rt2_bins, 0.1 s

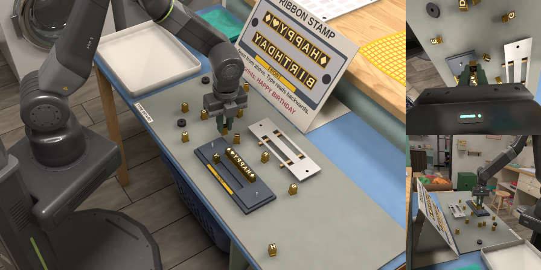R 362 -349 93, 0 0 -100, 82 -57 0, 15. Base. Camera -470 -849 1072, 57 39 -72, 56 -83 -1

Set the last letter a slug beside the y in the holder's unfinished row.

0 112 120 128 128 128 138 255 128 128 128
